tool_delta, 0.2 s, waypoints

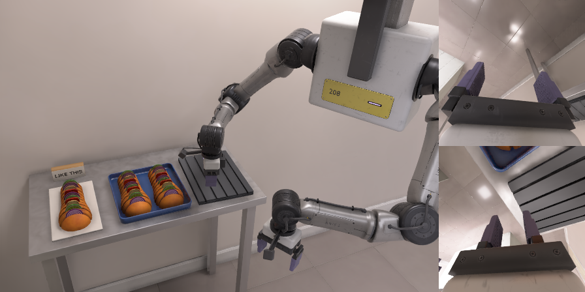R -2 798 1089, 0 100 0, -6 0 100, 40. L 195 811 755, 0 100 0, -79 0 62, 94. Camera 917, 2 52 85, 100 -4 0

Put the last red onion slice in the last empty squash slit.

R453499496500500514509 L500500500500500500500
